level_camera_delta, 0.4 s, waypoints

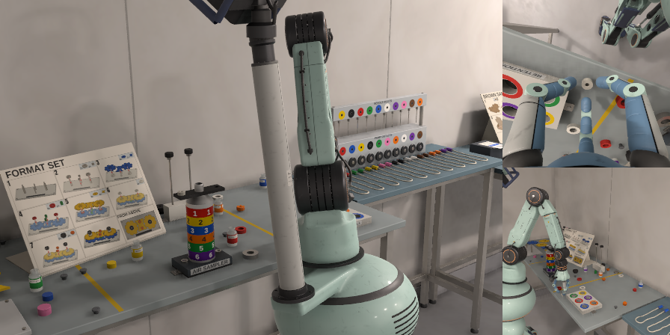R 189 653 1619, 0 100 0, -91 0 -42, 35, tips 0 -26 147, 23 13 146, -22 13 147. Base. Camera 1539, -1 27 96, 100 2 0

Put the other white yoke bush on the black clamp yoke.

R498510499500500500491t500507500i495497500m506497500 B500500500
